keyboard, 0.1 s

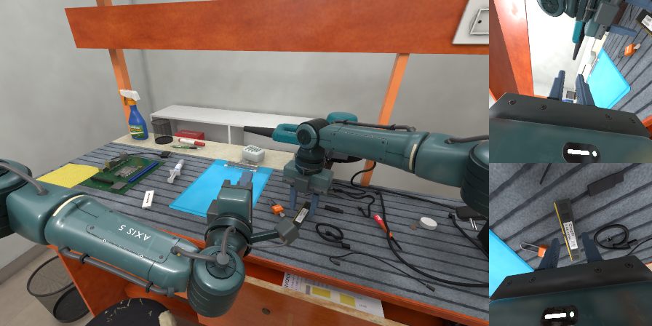R 154 393 473, 0 100 -1, 84 0 -55, 42. L 5 253 378, 19 -1 98, 0 100 1, 22. Base. Head 0 29. Camera 1360, 0 48 88, 100 0 0

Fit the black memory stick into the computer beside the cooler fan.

R> f1
